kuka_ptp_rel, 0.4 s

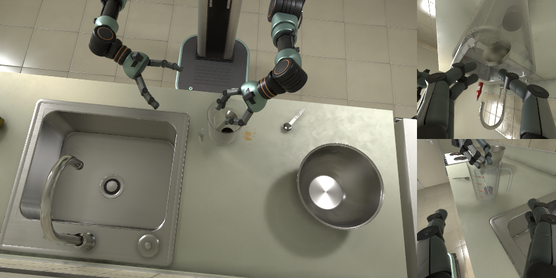R joints 8 19 95 83 -71 21, 548 -142 302, 38 86 -34, 92 -40 0, 126, tips 0 -75 145, 12 74 146, -12 73 147. L joints 35 -5 80 36 -96 -135, 629 50 323, 21 -65 -73, 86 48 -18, 32, tips 0 27 145, 12 -24 146, -12 -21 147. Torso joints 828. Camera 1047 2 1284, -32 1 -95, -9 100 4

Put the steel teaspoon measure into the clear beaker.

L: PTP_REL {A1 1.93, A2 0.52, A3 2.71, A4 0.92, A5 -3.68, A6 2.83}
L: GRIP(63.9)
L: SET_thumb({thumb_x 0.0, thumb_y 12.2, thumb_z 0.1})
L: SET_index({index_x 0.0, index_y -13.6, index_z 0.0})
L: SET_middle({middle_x 0.0, middle_y -16.5, middle_z 0.0})
